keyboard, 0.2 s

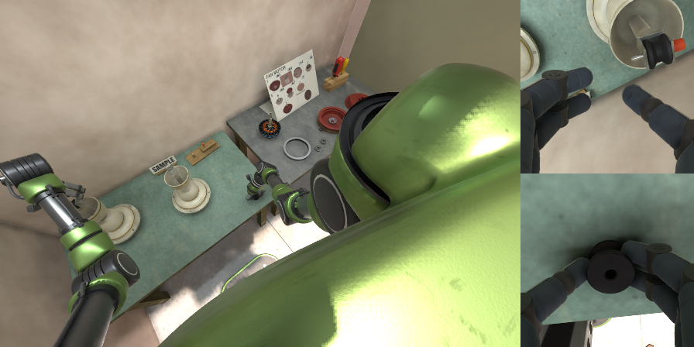R -25 1044 431, 0 100 0, 82 0 57, 23, tips 0 -20 146, 12 20 147, -12 20 147. L -668 656 278, -4 99 13, -100 -4 -1, 24, tips 0 21 145, 12 -20 147, -12 -20 147. Base. Camera 1064, 0 87 48, 100 0 0

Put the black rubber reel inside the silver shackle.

R> x16 thumb 0 -2 0 index 0 3 0 middle 0 -3 0 L> x1
